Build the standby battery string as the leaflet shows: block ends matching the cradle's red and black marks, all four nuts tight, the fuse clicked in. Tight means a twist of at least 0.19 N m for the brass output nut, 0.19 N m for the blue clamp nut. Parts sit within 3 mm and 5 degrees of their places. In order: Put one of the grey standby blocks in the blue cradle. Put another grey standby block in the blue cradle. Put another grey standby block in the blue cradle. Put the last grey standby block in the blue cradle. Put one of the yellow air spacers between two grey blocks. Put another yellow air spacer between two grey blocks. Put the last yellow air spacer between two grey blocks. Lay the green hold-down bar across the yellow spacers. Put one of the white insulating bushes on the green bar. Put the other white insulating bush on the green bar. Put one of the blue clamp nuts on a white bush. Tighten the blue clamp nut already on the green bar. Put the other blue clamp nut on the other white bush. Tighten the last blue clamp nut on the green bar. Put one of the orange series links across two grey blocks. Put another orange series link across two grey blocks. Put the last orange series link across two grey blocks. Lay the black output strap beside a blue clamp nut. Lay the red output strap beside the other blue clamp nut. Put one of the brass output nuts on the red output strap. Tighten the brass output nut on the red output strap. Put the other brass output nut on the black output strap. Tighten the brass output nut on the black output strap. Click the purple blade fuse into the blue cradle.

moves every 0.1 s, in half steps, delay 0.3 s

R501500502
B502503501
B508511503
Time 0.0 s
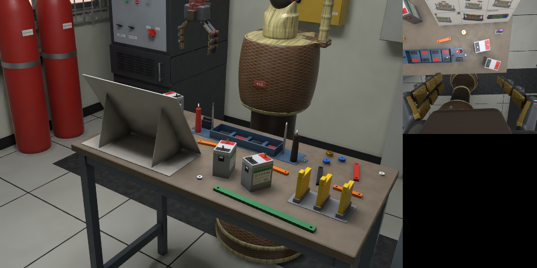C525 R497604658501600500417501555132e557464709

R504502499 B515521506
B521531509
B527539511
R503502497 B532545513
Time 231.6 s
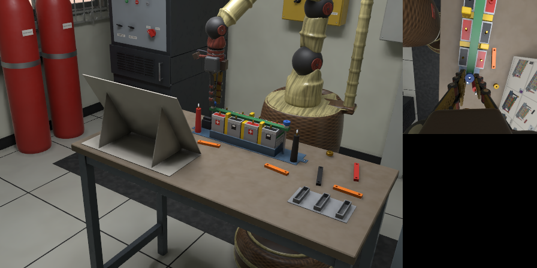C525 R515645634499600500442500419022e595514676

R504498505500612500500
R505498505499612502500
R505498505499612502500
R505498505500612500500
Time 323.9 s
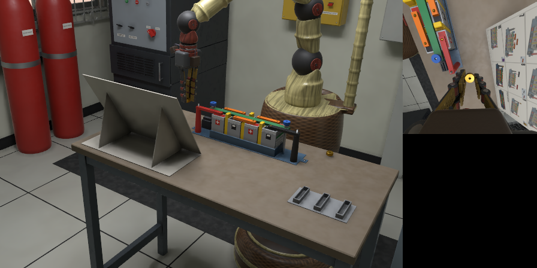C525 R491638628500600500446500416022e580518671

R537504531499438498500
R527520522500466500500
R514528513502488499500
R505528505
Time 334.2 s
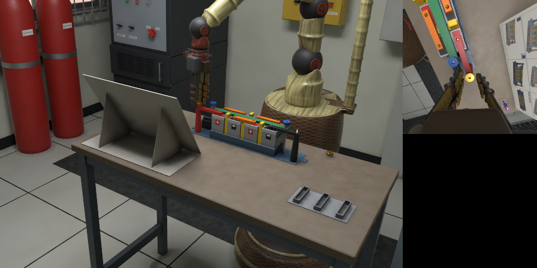C525 R500646636500600500439500420034e584518673

R502500501500442500500
R502500501500488500500
R502498501500536500500
R503498503498576501500
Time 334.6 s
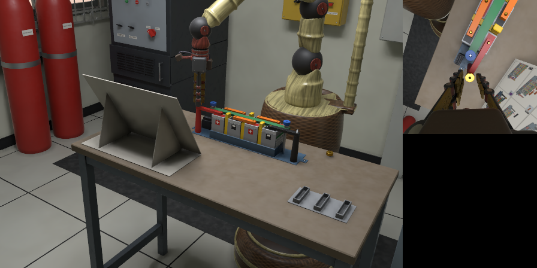C525 R500646636500600500505500400034e584518673

R503498503499600502500
R502498501501608502500
R502498501500610500500
R502498501498610501500
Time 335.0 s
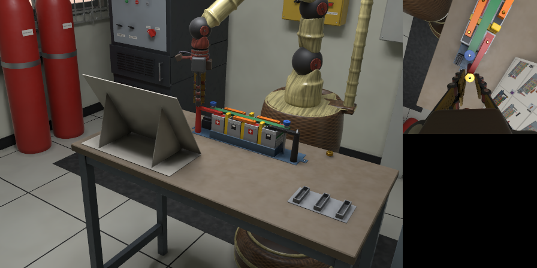C525 R500646636500600500471500404023e584517674

R502498501498610501500
R502498501499612502500
R502498501499612502500
R502498501499610502500
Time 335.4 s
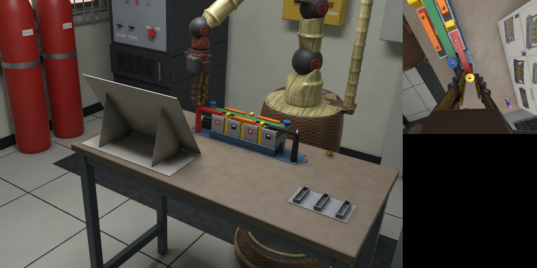C525 R500647636500600500410500456022e584518673

R502498501498610501500
R502498501498610501500
R502500501499610502500
R502500501499610502500
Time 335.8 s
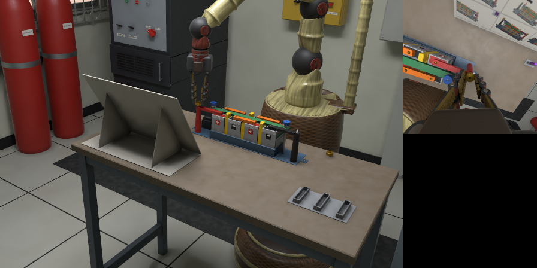C525 R500647636500600500407500537022e584518673

R501500502498610501500
R501500502500612500500
R501500502501612502500
R501500502499610502500
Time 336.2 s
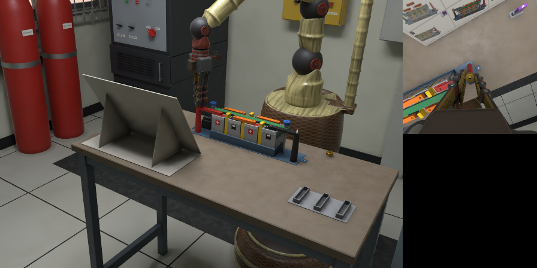C525 R500647636500600500465500594022e584518673

R501500502499610502500
R501500502499610502500
R501500502499610502500
R502500501499610502500
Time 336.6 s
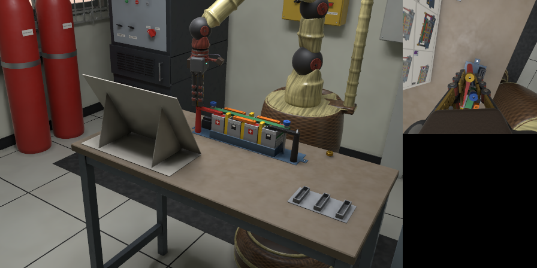C525 R500647636500600500546500589022e584518673

R502500501501610502500
R502500501501612502500
R503500503499612502500
R503500503499610502500
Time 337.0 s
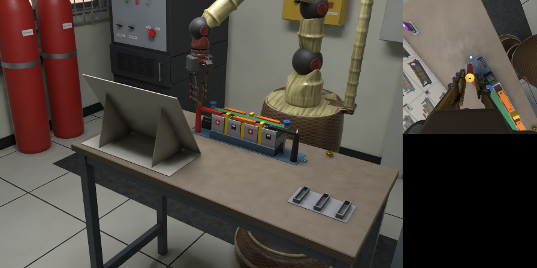C525 R500647636501600500597500525022e584518673

R503500503501606502512
R502500501501588502500
R502500501501562502500
R502500501501532502500
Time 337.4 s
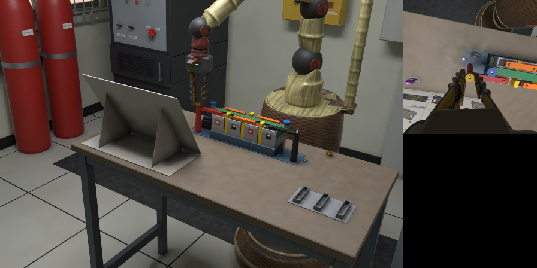C525 R500647636500600499584499446022e584518673

R502498501500510500500
R503498503500502500500
hold
hold
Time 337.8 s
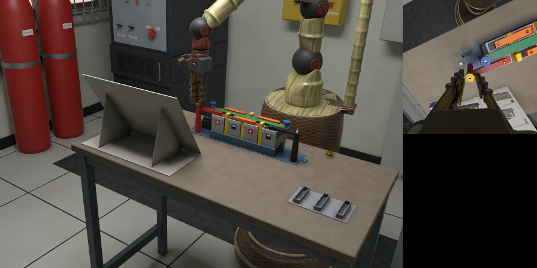C525 R500647636500600500557500418034e584518673

hold
R502498499500476500500
R504498499502450499500
R504500501502422499500
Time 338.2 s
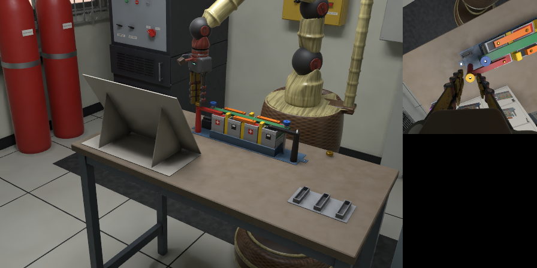C525 R500647637500600500556500417034e584518674

R503500503500400500500
R503498503500392500500
R502498501502390499500
R502498501501390498500
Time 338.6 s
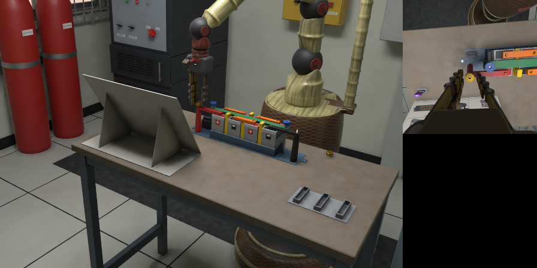C525 R500647636500600500591500459034e584518673

R502498501499390498500
R502498501500390500500
R505500503500390500500
R505500503502390499500
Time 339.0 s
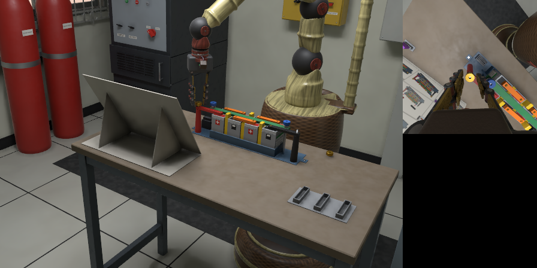C525 R500646636500600500592500540034e584518673

R502500501502390499500
R502498501501388498500
R502498501499388498500
R502500501500390500500
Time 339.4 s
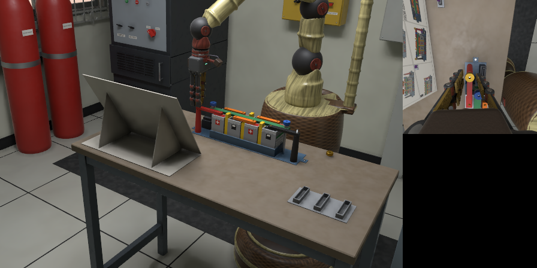C525 R500647636500600500532500595034e585518673

R503500503500390500500
R502498501502390499500
R502498501502390499500
R502500501502390499500
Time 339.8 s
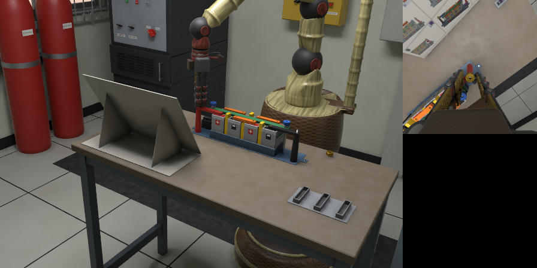C525 R500647636500600500451500587034e584518673

R503500503499390498500
R502500501499390498500
R502498501500390500500
R504498501500390500500
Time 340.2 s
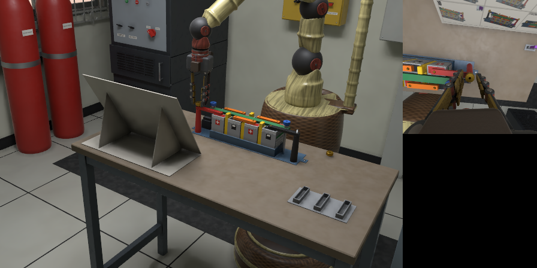C525 R500647636500600500403500523034e584518673

R505500503500390500500
R502500501502388499500
R502500501502388499500
R502498501500390500500
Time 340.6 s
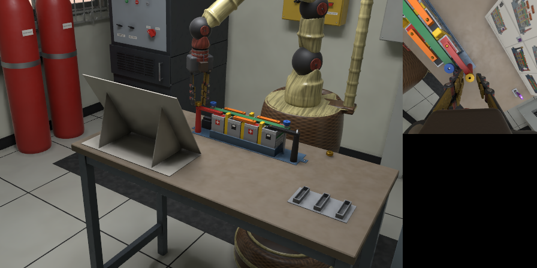C525 R500647636500600500418500443034e584518673

R503498503500394500479
R503498503500414500500
R502500501500442500500
R502500501500490500500
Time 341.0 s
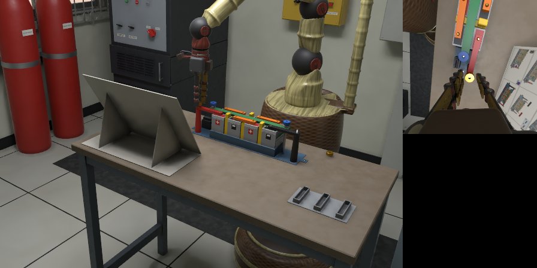C525 R500646636500600500486500401034e584517673

R502500501500536500500
R502498501500574500500
R504498501498600501500
R504498501499610502500
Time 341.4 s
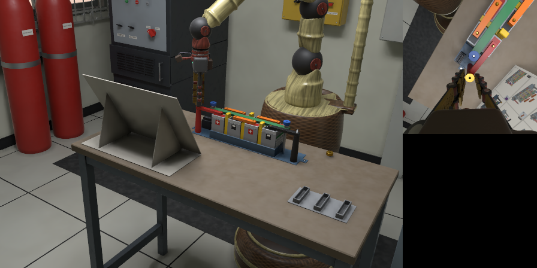C525 R500647636500600500498500400023e584518673

R504498501501610502500
R504498501498610501500
R502498501498610501500
R502498501498610501500
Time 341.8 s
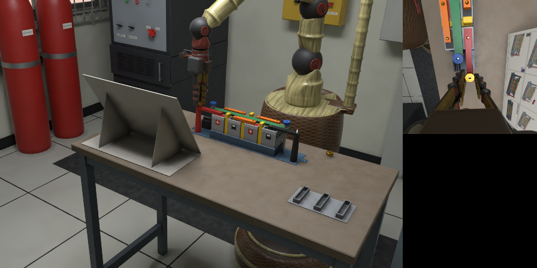C525 R500647636500600501428500431022e584518673

R502498501499612502500
R502498499499612502500
R502498499499610502500
R502498499499610502500
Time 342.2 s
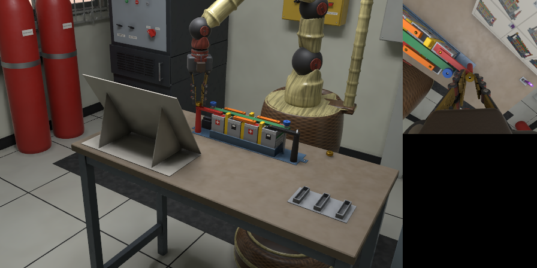C525 R500647636501600500400501507022e584518673

R502498499499610502500
R502498499499610504500
R502498499499610504500
R502498501501610502500
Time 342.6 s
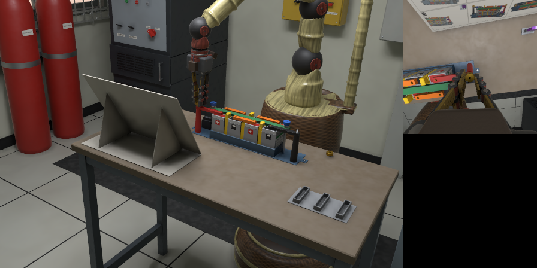C525 R500647636501600500438501578022e584518673

R502498501501612502500
R502500501499612502500
R502500501499610502500
R502500501499610502500
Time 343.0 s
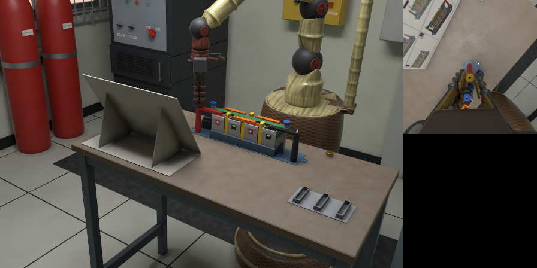C525 R500647636500600500517500599022e584518673

R502500501499610502500
R502500501499610502500
R502500501499610502500
R502500501499612502500
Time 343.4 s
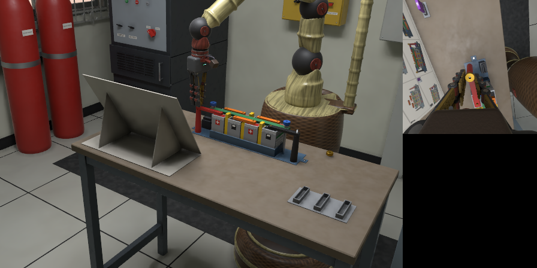C525 R500647636501600500584499554022e584518673

R502500501499612502500
R503500503499610504500
R503500503501606504512
R503500503501588502500
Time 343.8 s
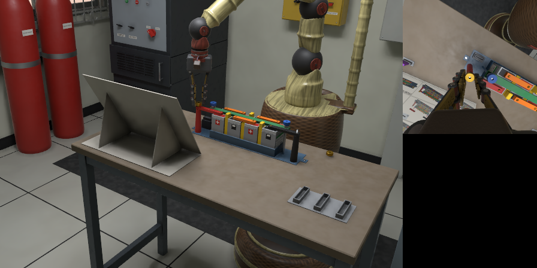C525 R500647636501600500596499474022e584518673

R502500501501562502500
R504498501501532502500
R504498501
R503498503500502500500
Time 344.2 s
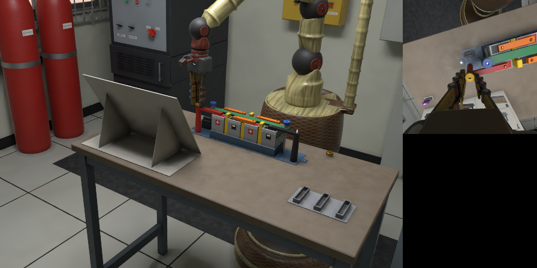C525 R500647636500600500561500420027e584518673

hold
hold
hold
R502500501500476500500
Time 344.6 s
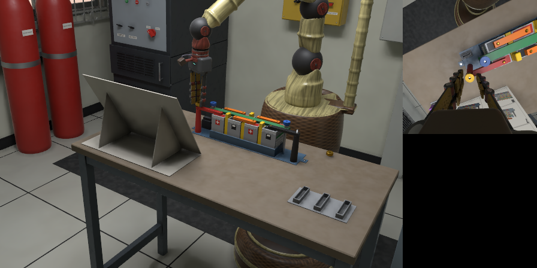C525 R500647636500600500556500417034e584518673

R502500501500450500500
R502498501500422500500
R502498501500400500500
R502498501500392500500
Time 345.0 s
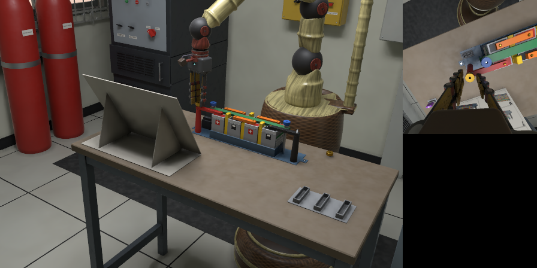C525 R500647636500600500570500429034e584518673

R502500501500390500500
R502500501502390499500
R503500503502390499500
R502498501500388500500
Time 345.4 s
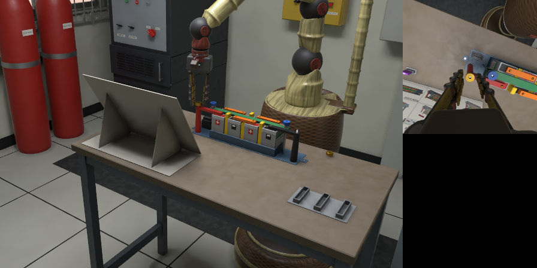C525 R500647636500600500600500500034e584518673

R502498501499388498500
R503500503502390499500
R503500503502390499500
R504500501502390499500
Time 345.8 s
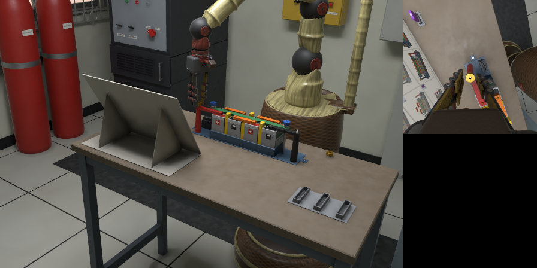C525 R500647636500600500567500574034e584518673

R502498501500390500500
R502498501499390498500
R502498501501390498500
R502500501502390499500
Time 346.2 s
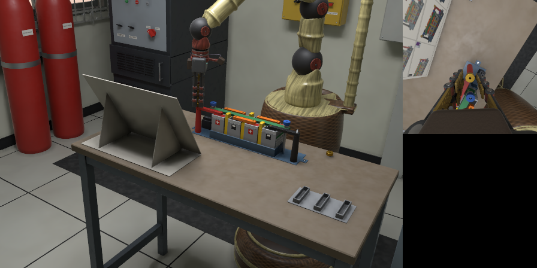C525 R500647636499600500490500600034e584518673

R502500501500390500500
R503500503500388500500
R503500503500388500500
R504500501502390499500
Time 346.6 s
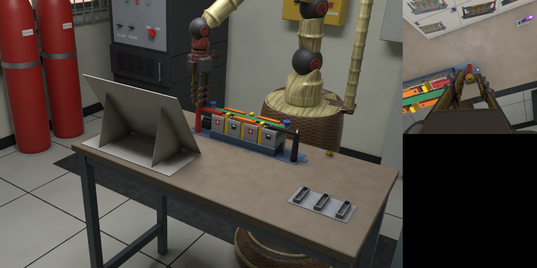C525 R500647636500600500420500560034e584518673

R502498501502390499500
R502498501500390500500
R502500501500390500500
R505500503500390500500
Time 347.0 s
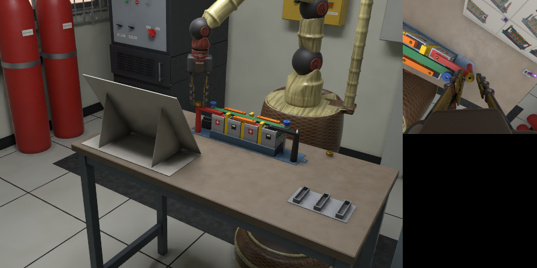C525 R500647636500600500402500480034e584518673

R502498501502390499500
R502498501502390499500
R502500501500392500479
R503500503500412500500
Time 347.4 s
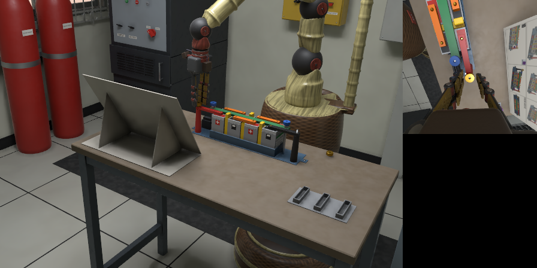C525 R500647636500600500449500414034e584518673

R503498503500442500500
R502498501500490500500
R502500501500536500500
R502500501500574500500
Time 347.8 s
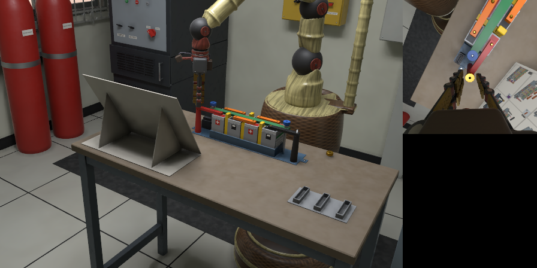C525 R500647636500600500511500401034e584518673

R502498501498600501500
R504498501498610501500
R504498501499610502500
R504498501499610502500
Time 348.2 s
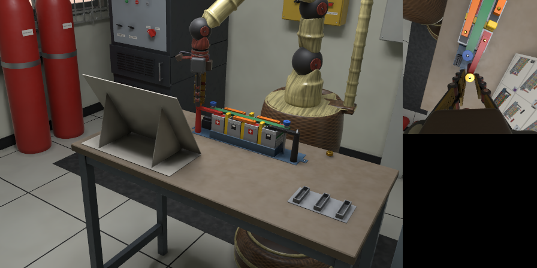C525 R500647636500600500463500407023e584518673

R502498499498610501500
R502498499498610501500
R502498499498612501500
R502498499499612502500
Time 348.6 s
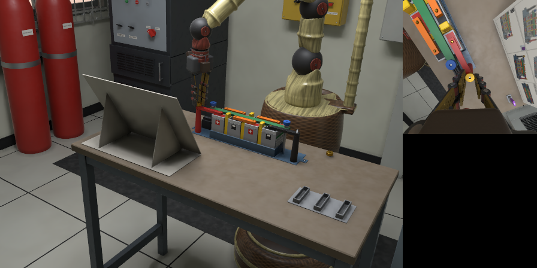C525 R500647637500600500406500465022e584518673

R502498499499610502500
R502500499499610502500
R502500499499610502500
R500500500499610502500
